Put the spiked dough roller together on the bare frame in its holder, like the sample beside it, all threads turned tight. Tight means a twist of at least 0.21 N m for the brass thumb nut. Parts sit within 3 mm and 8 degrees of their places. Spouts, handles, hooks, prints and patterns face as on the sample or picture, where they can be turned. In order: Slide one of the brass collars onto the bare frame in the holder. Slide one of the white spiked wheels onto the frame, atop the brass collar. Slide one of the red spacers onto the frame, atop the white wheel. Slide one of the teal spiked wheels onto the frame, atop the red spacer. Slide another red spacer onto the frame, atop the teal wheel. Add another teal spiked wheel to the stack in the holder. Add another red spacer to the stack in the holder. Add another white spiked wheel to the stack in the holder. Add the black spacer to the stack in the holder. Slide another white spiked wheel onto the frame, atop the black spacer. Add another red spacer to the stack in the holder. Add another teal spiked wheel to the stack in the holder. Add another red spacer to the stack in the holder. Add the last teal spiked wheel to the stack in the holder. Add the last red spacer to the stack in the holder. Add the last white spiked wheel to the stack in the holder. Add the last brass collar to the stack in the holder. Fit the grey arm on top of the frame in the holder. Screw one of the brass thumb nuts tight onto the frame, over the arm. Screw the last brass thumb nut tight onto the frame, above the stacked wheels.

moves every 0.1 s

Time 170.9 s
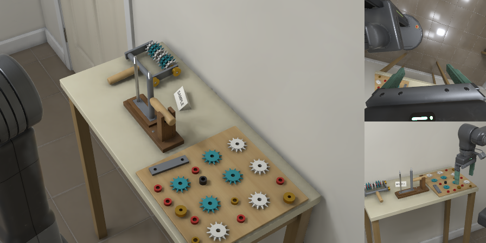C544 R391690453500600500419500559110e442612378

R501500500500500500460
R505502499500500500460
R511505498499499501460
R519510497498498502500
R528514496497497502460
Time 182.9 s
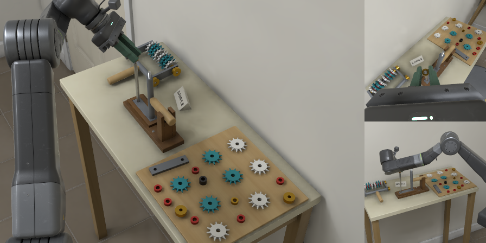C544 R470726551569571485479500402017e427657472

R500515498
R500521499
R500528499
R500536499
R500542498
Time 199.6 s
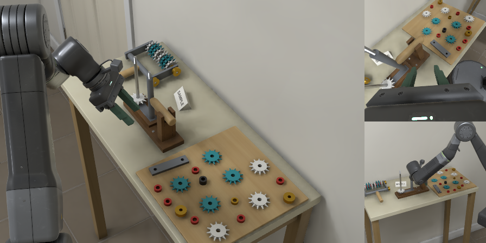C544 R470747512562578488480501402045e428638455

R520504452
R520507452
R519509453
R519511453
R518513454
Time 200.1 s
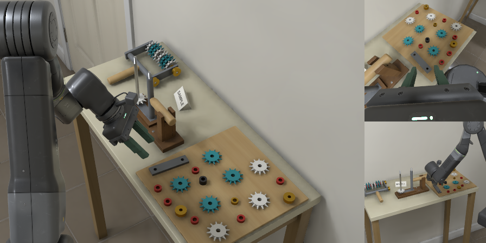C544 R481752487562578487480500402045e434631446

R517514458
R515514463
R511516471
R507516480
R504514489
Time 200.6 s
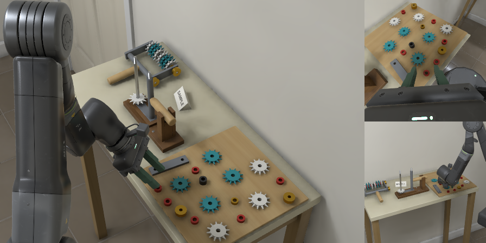C544 R487760471562578487479500402045e440631446

R502510495
R501505499
R500502499
hold
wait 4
R500500500
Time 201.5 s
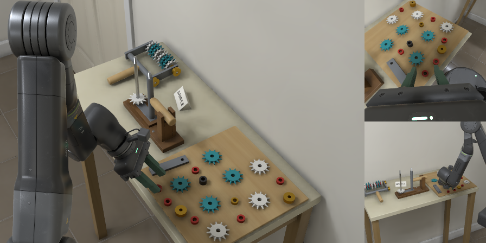C544 R487763471562578487479500402045e441632448

hold
hold
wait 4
R500505500
R500512500
R500514500
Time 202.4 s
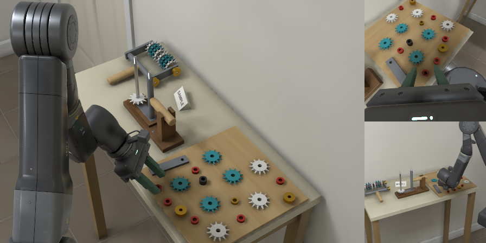C544 R487765471562578487479500402045e442634451

R500511500
R500506499
hold
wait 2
R500499499500500500460
R500499499500500500460
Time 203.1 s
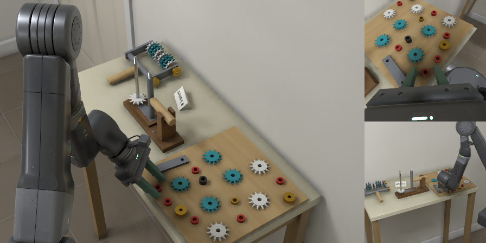C544 R487769471562578487479500402045e442637453

R500499499500500500460
hold
R500500499500500500473
hold
R500496500
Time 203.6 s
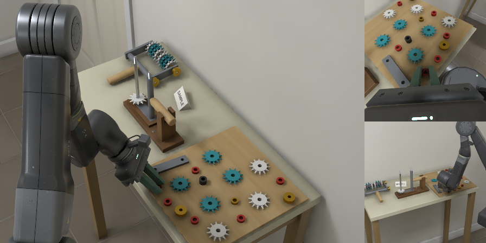C544 R487769471562578487479500402019e442637453

R500489501
R499480505
R497473513
R495468523
R493466532
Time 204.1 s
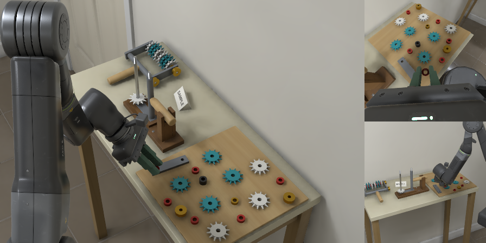C544 R486755479562578487479500402019e439631446

R492466536
R492467539
R493467539
R492468539
R492468539
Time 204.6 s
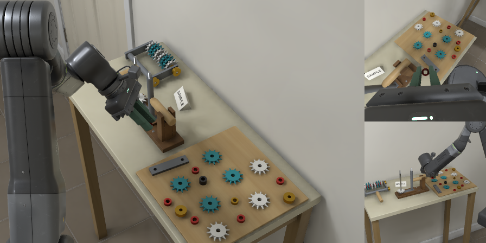C544 R481738501562578487479500402019e435629443

R492468540
R492469540
R492470540
R492470540
R492472541
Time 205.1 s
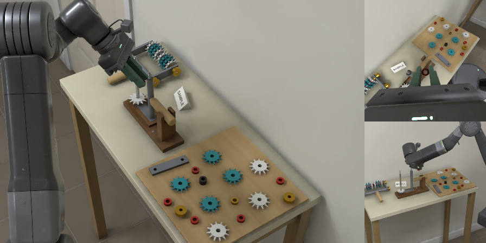C544 R476721524562578487479500402019e432633449

R491475543
R490480544
R491488543
R493497539
R495506530
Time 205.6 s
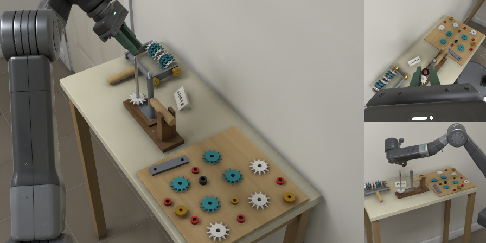C544 R471715547561578486479499402019e429647464

R496513519
R498514510
R499512503
R500507500
R500503498
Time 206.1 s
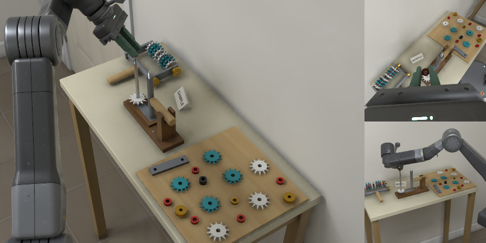C544 R470721551562578487479500402019e428654470

hold
hold
R500499499
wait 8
R501499498
hold
hold
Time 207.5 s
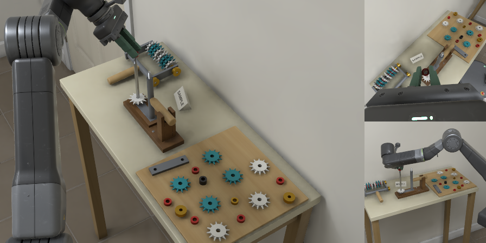C544 R470722551562578487479500402019e429654470

R500499498
hold
R500501498
R500504498
R500509498
R500512498
R500513498
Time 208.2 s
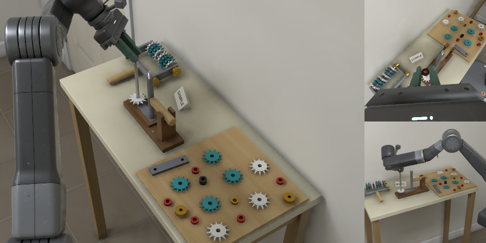C544 R470725551562578487479500402019e428655470

R500514499
R500519499
R500525498
R500532498
R500538498
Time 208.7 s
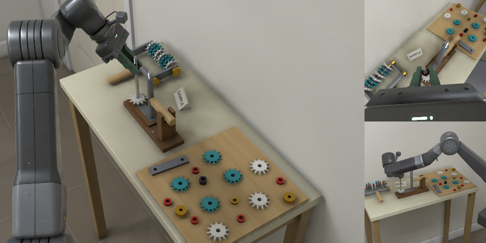C544 R470738551562577487479500402019e428659473

R501540499
R501537499
R500531498
R500524498
R500517498
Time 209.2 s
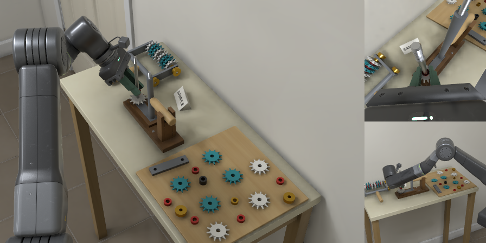C544 R470757551562577487479500402019e428667478

R500511498
R500505499
hold
hold
R500499498500500500540
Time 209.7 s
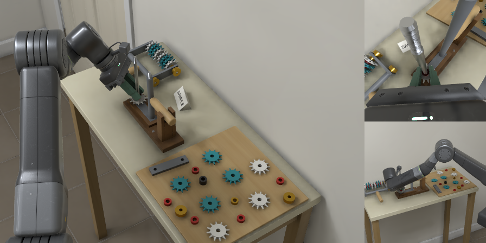C544 R470760551562578487479500402019e428669479

R500499498500500500540
R500499498500500500540
R500499498500500500540
R500498499500500500533
hold
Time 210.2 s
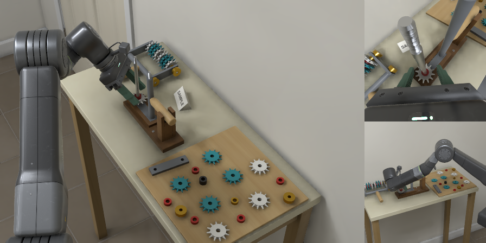C544 R470760551562577487479500402059e428669479

hold
hold
hold
R499493499
R498485500
R498474500
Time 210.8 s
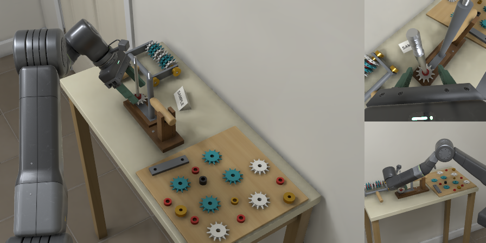C544 R469757551562577487479500402066e427667479

R500464499501501501500
R505456498501502501500
R510451495500503501500
R513451491500503501500
R515453485500504501500
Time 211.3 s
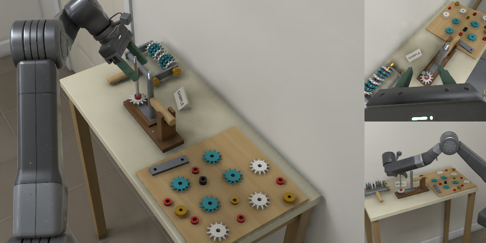C544 R472734550560579485476500403066e430657472

R515462477500504501500
R515473470500504501500
R515484461500505501500
R515493454501505501500
R514503451501505501500
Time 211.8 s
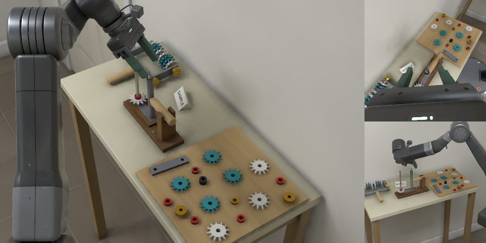C544 R481722532557580481468500405066e435641459

R513510450500506501500
R513516451500506502500
R514520453501506502500
R515523454501506502500
R514526456500506501500
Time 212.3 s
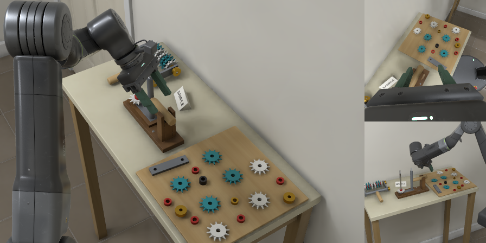C544 R489731507552582476458500409066e440632447

R514528458500505501500
R514529459501505501500
R515529459501505501500
R515530461501504501500
R513531465500503501500
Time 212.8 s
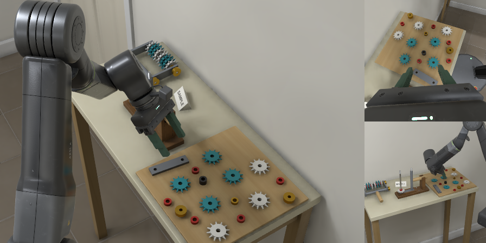C544 R497748485548583472450500413066e446630445

R511529470500503501500
R508526477
R506522483501501501500
R503516490
R501511496500500500500
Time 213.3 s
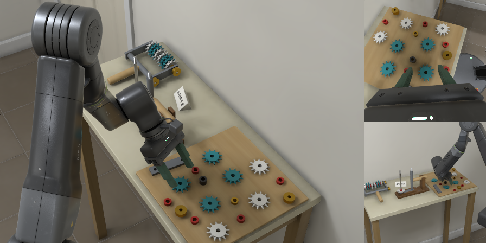C544 R502761474546584471447500415066e452634449

R500506499
R500502499
hold
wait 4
R499500500
hold
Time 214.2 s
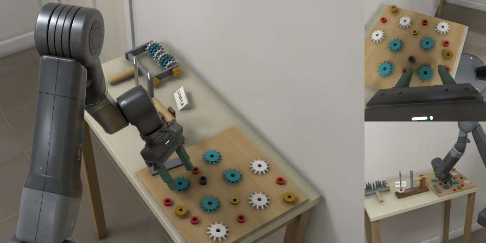C544 R502763474546584471447500415066e452635450

hold
hold
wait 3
R500506499500501500500
R500512499500502500500
R501513500
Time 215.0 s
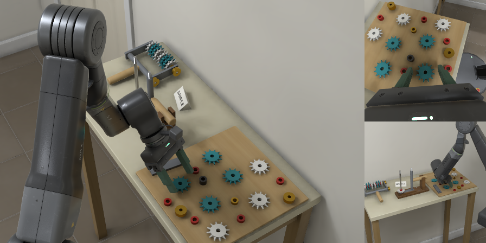C544 R502767474546584470446500416066e453637452

R500510499
R500506498
hold
hold
hold
R499499500500500500460
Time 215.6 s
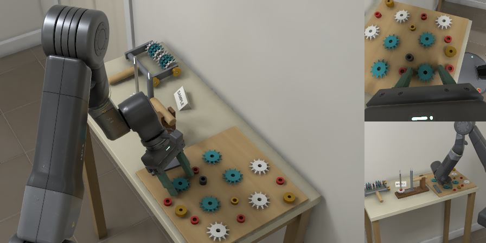C544 R502769474546584470446500416066e453639455

R499499500500500500460
R500500499500500500460
R500500498500500500460
R500499498501500500460
R501501499500500500490
